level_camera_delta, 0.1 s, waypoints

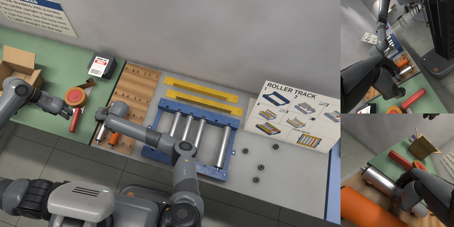R -335 1196 421, 0 100 0, -96 0 29, 31, tips 17 25 123, 26 72 124, 6 72 124, -13 41 64. L -488 1012 390, 0 100 1, -98 0 21, 43, tips 17 -17 124, 26 -76 125, 6 -76 125, -13 -40 66. Base. Camera 1221, -1 93 36, 100 1 0

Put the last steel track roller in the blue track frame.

R500499500500499500486t503529490i499486496m500486495r500500498 L500500500500500500501t500500500i500500500r500500500 B500500500
